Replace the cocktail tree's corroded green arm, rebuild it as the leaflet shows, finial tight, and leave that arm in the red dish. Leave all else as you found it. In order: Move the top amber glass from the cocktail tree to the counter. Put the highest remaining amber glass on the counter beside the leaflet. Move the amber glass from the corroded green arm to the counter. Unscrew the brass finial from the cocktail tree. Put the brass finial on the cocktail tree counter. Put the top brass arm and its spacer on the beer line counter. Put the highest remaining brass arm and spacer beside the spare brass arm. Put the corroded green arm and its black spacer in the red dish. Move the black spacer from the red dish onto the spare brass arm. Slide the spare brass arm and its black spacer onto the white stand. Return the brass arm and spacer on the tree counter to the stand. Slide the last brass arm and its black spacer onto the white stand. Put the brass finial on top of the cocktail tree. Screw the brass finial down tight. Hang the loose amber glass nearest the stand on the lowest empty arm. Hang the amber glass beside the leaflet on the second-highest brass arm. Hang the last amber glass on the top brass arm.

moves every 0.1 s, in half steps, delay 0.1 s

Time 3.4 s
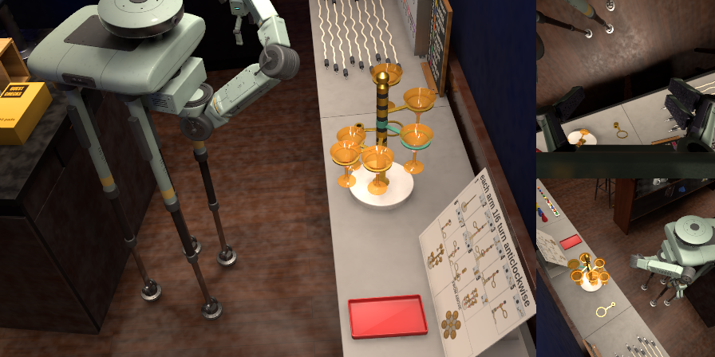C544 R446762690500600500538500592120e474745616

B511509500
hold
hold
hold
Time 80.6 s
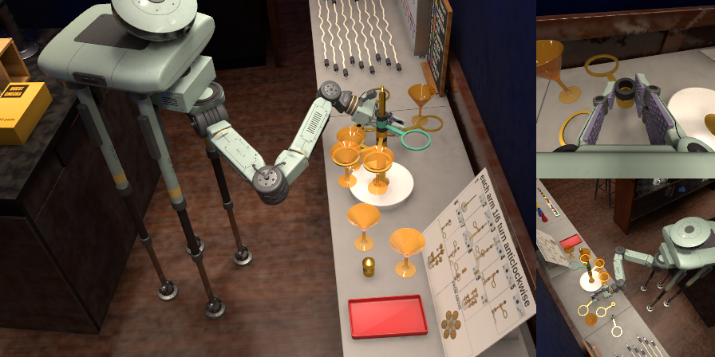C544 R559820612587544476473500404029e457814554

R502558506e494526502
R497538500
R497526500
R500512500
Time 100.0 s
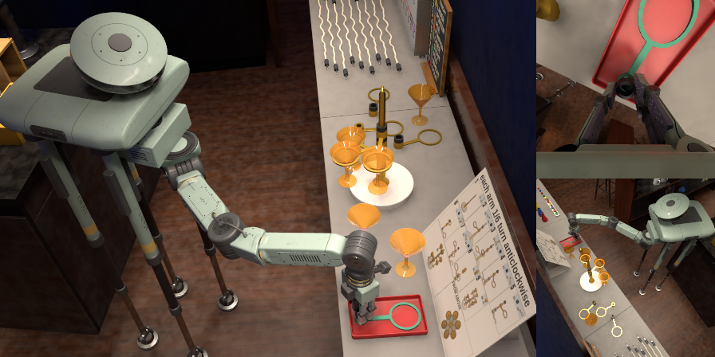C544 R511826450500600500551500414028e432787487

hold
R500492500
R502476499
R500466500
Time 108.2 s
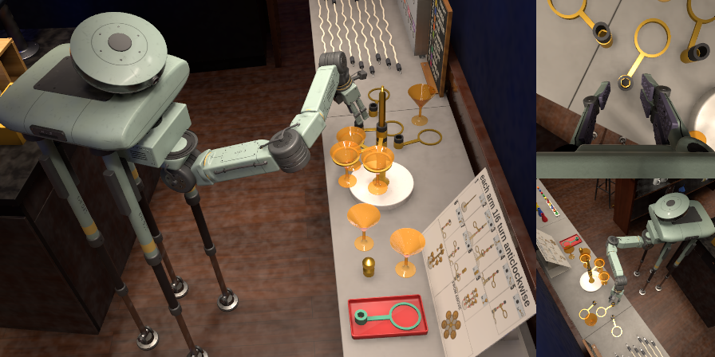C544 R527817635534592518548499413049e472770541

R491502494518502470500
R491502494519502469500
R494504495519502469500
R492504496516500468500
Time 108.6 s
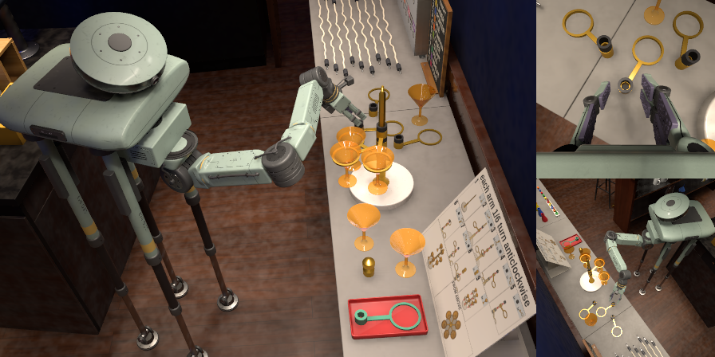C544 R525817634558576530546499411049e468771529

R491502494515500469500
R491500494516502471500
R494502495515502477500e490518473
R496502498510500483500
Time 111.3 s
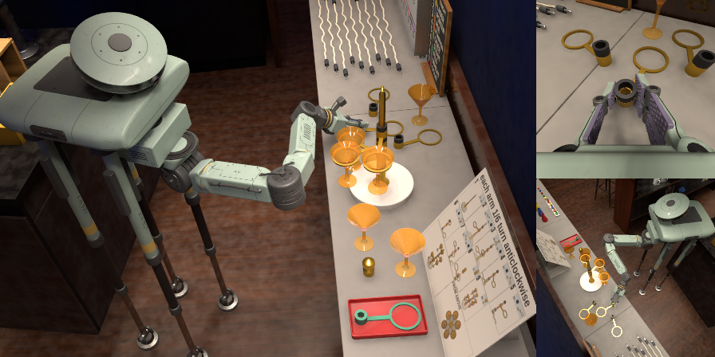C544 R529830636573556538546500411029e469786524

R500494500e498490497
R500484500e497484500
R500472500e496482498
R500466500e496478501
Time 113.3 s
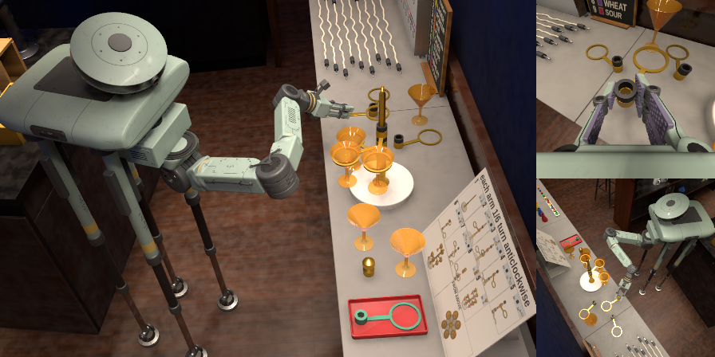C544 R517811636573556538546500411029e465772522

hold
B500502500
B499506500
B498511500
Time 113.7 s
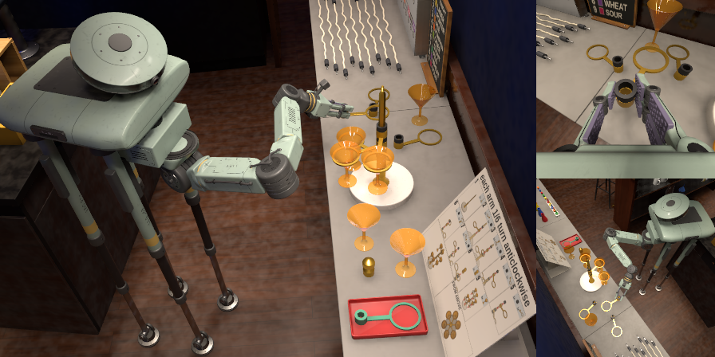C544 R517811637573556539546500411029e465772523

B497517500
B497523500
B496529500
B495532500
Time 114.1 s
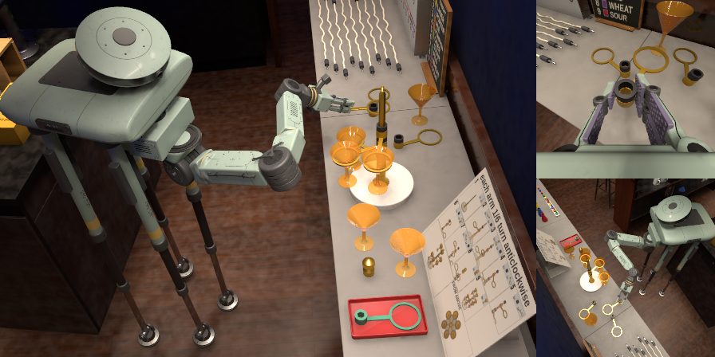C544 R520811648573556539546500411029e467772533

B494536500
B494539499
B494540499
B494541500
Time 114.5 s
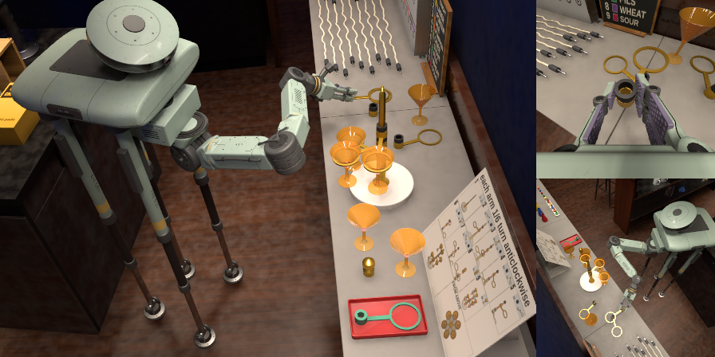C544 R523812663573556538546500411029e471772549

B494541500
B494540500
B494538500
B494535500
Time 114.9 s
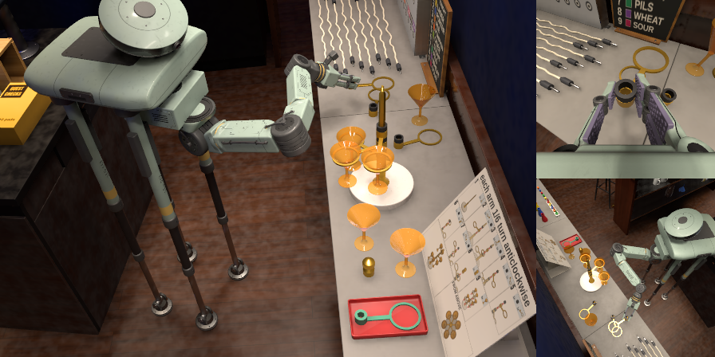C544 R528811680573556538546500411029e476772567

B495531500
B496527500
B497522500
B497517500
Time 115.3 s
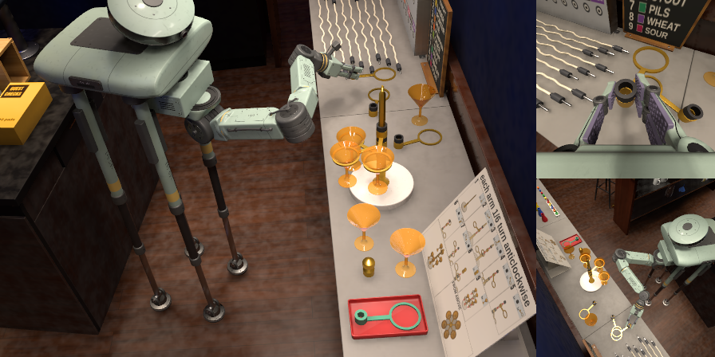C544 R531812693574556538546500411029e479772579

B498511500
B499506500
hold
hold
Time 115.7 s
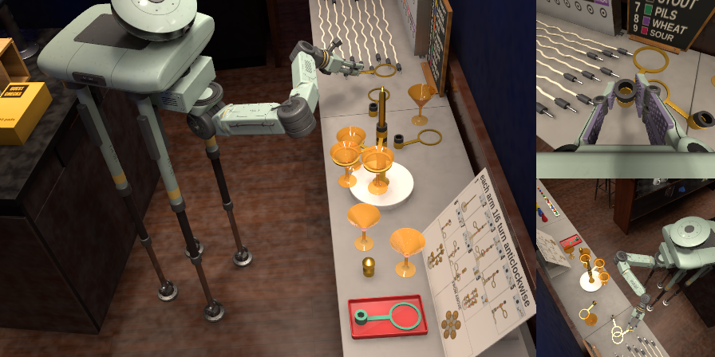C544 R531811695574556538546500411029e479772582

hold
hold
R500488483500502500500
R502474462500506500500
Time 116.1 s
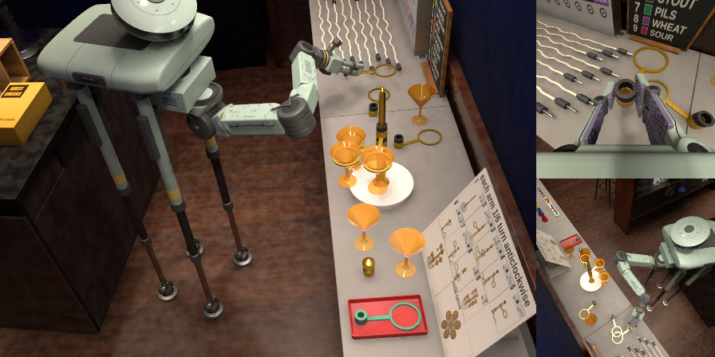C544 R531811694574556538546500411029e478772580

R505458439500510500500
R505446422499514498500
R505440415499514498500e454496444
R507436408500514500500e457514445
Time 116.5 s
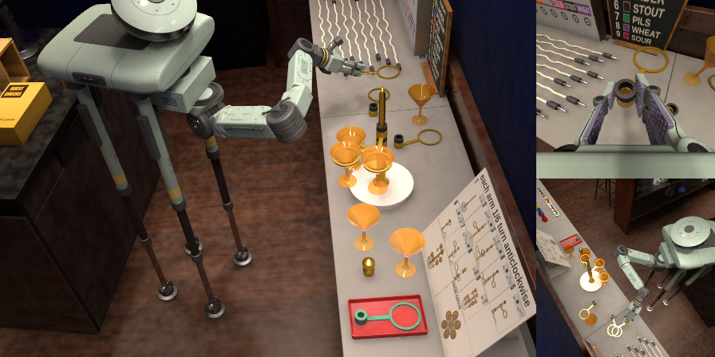C544 R532800678577556531538500407029e470769570

R508438405500516500500e454506447
R507440408500516497500
R506438409500516497500
R506436406500516500500
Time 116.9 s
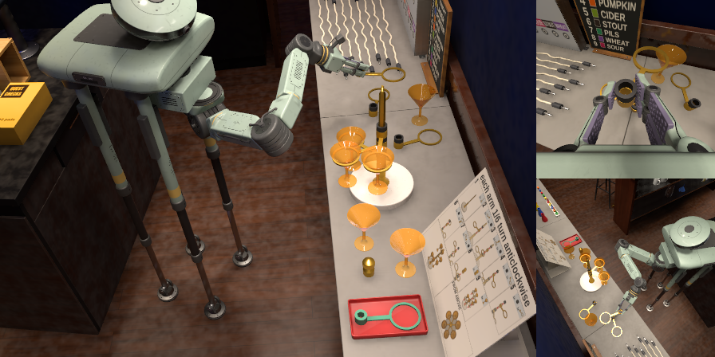C544 R534784655580556521525500403029e458769559

R507438408500516500500
R507438411500516500500
R506436406499516498500
R506436406499514498500
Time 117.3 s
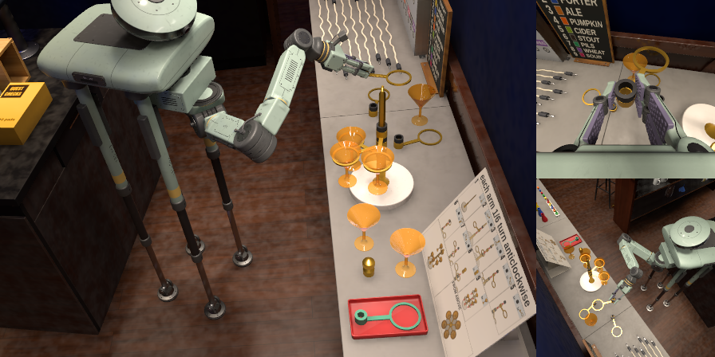C544 R535771635582556512514500401029e447767552

R506438406500516500500
R507440411500516500500
R506438409499516498500
R506438409499516498500
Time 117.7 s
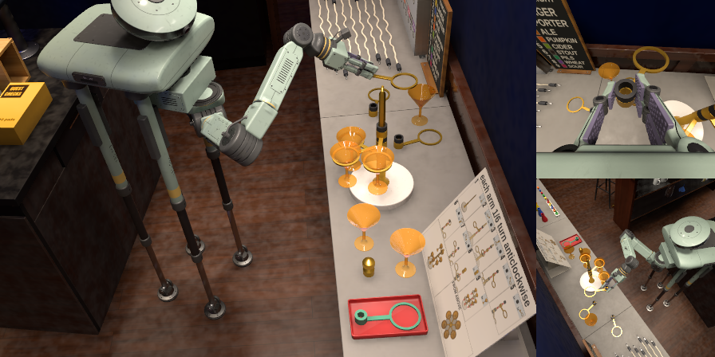C544 R536759617583556503504500400029e438765549

R506438409499516498500
R506436406499516498500
R504436408500514500500
R506436406500516500500
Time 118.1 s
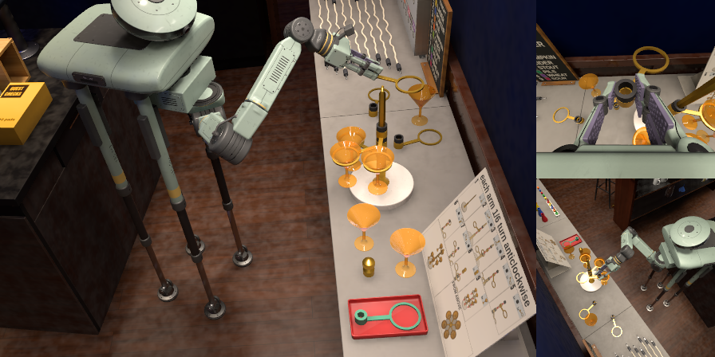C544 R538744594582557493491501400029e432761548

R505438412499516498500e494486505
R504438408499516498500e514500505
R505444415499514498500e515498507
R505450419499514498500
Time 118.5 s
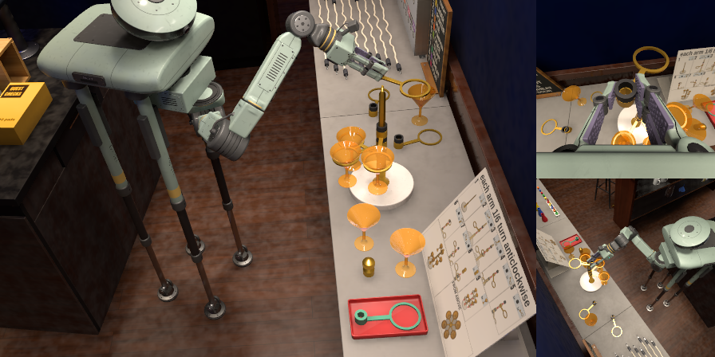C544 R539732576581557485481500402029e433759550

R503474443499510498500
R502498466499506498500
R503508483499504498500
hold
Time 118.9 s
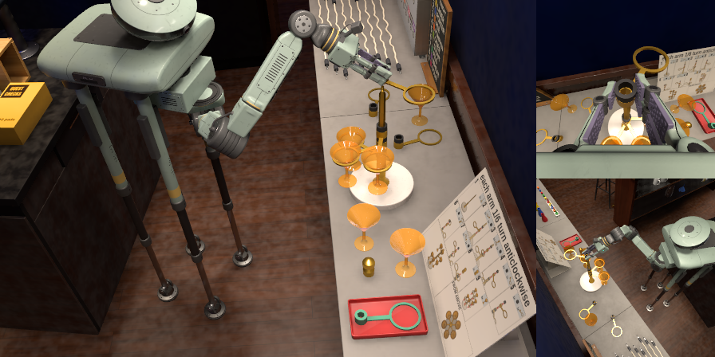C544 R539730567580556480476500403029e432758550

hold
hold
R498514501
R498528501
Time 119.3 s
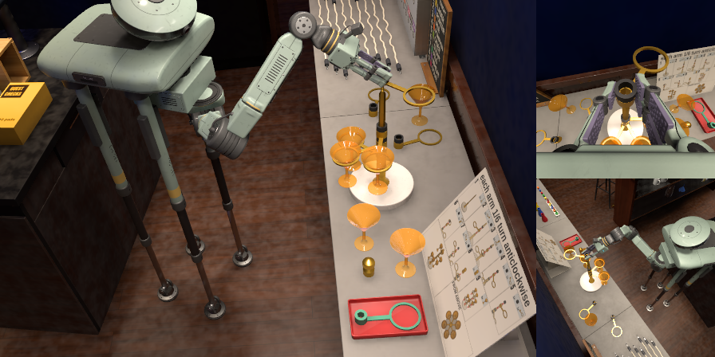C544 R539731567580556480476500403029e432759549

R499536498
R500538500
R500538500
R500540500
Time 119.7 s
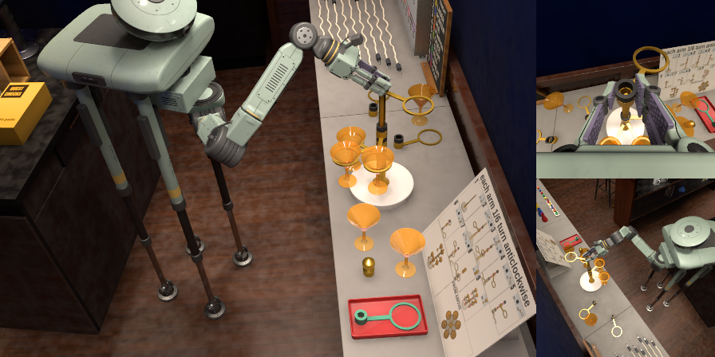C544 R539739567581556480476500403029e430764546

R498552501
R500564500
R500568500e491548481
R500568500
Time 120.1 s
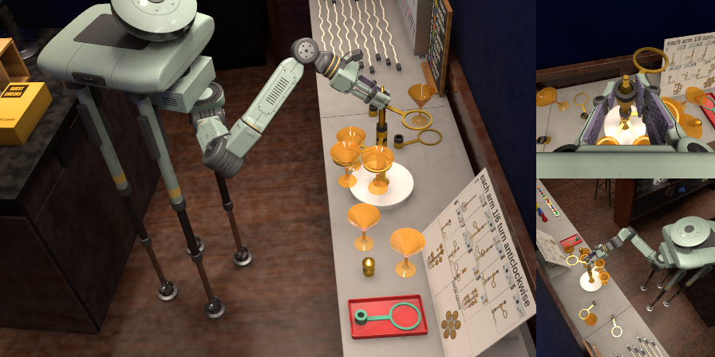C544 R539752567581556480476500403029e428773542

R500564500
R498552501
R498540501
R500526500
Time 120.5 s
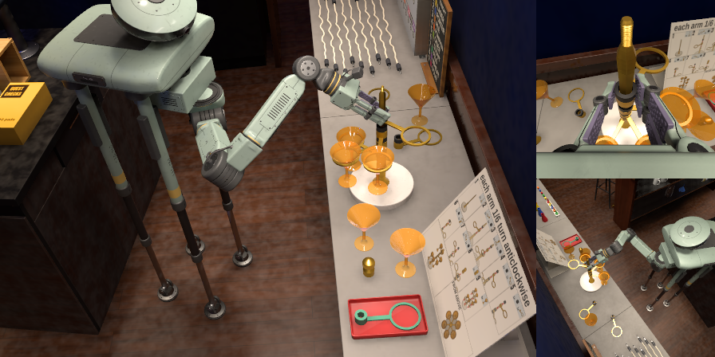C544 R539765567581556480476500403029e425780539

R500514500
hold
hold
R500500500500500500518
hold
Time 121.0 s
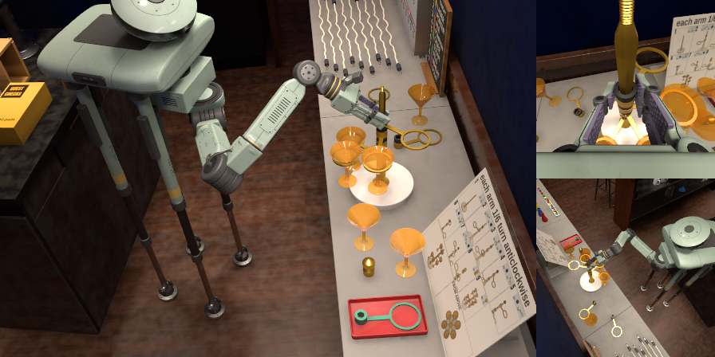C544 R539766567581556480476500403029e425781539

hold
hold
hold
hold
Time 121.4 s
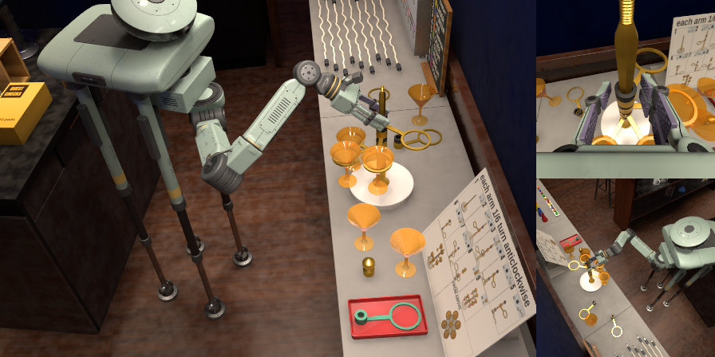C544 R539766567581556480476500403047e425781539

R494492502
R486476505
R475456510
R467442519
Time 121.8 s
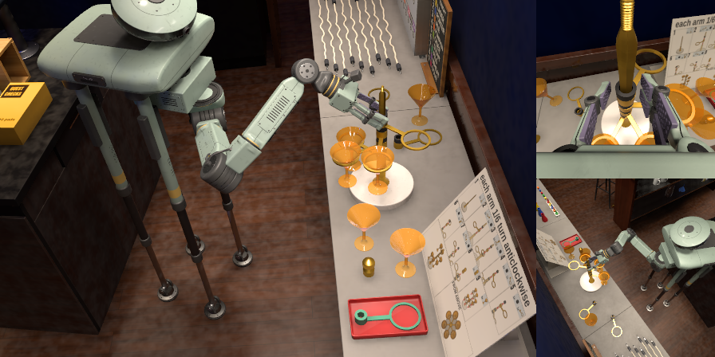C544 R536761568581555480476500403047e424778540

R466448542
R474470573499500498500
R485494595498500497500
R490510601499500496500
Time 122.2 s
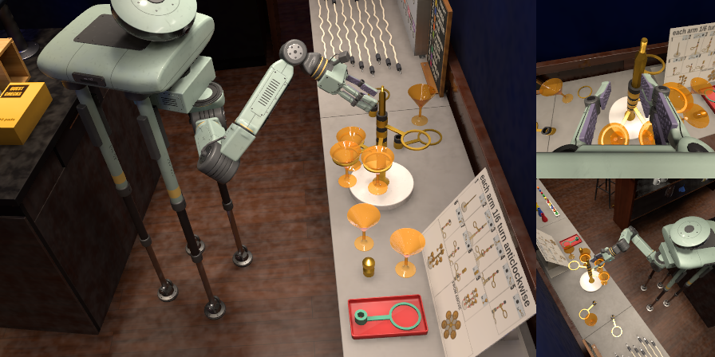C544 R530754580581555480476500403047e426770543

R500530594499502496500
R511556576499502496500e538498512
R523576562499500496500
R532586541499500496500
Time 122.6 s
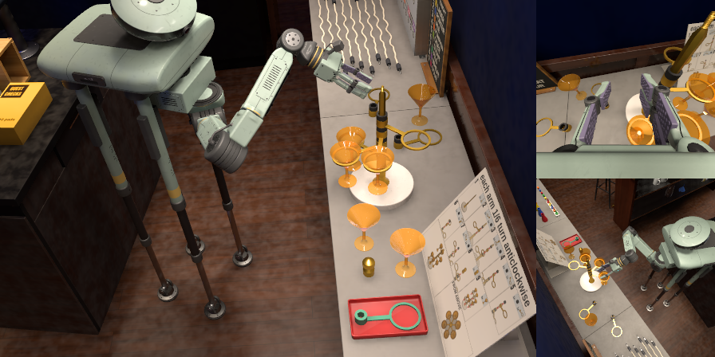C544 R532765600583551478475500403047e433768545

R535594531499500496500
R533594525499500496500
R535596524
R535592524500500497500
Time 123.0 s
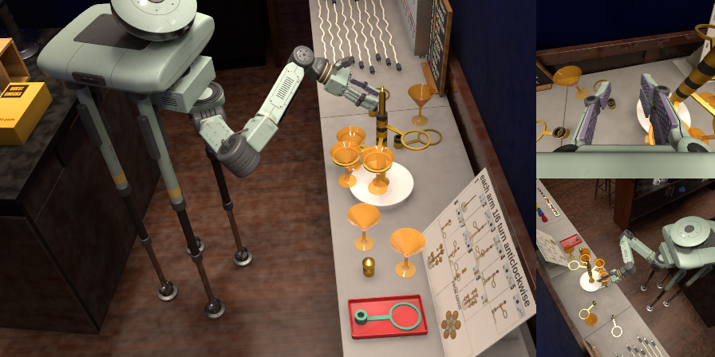C544 R539783606585548477474500403047e441775546

R535596524499500496500
R535596524499500496500
R532592524499500496500
R532588524
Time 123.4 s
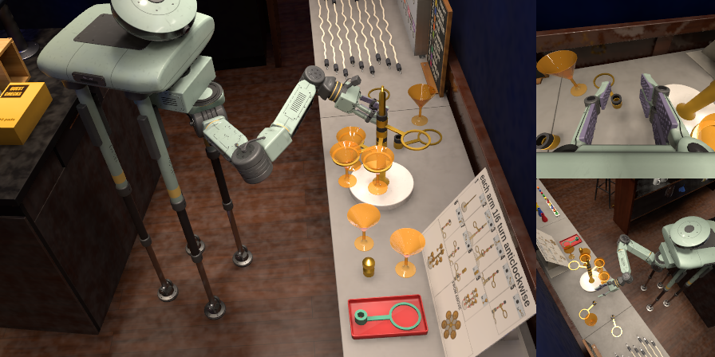C544 R548807612586545477474500403047e450785548

R526570518499500498500
R518550511
R509528506500500497500
R502510503
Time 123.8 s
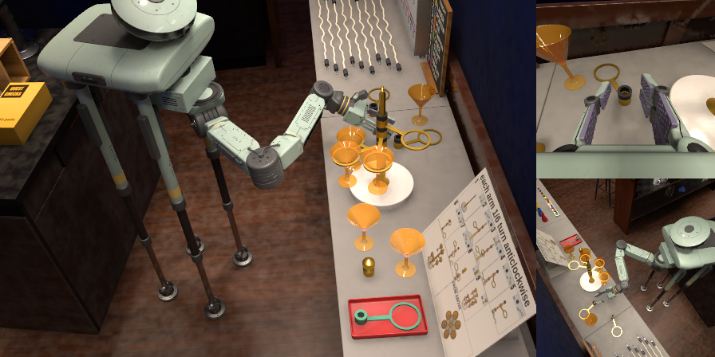C544 R552818615587544476474500404047e455791550

R501502502500500500500
hold
hold
R508512497e501496502
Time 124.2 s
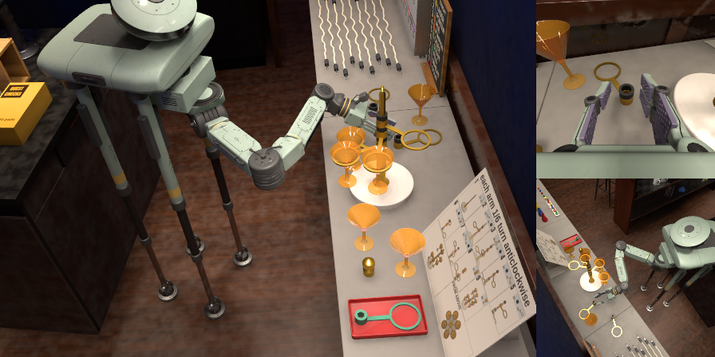C544 R552819615587544476474500404047e455792551

R517528493e504510502
R524540492e507522502
R524542492
R522538494
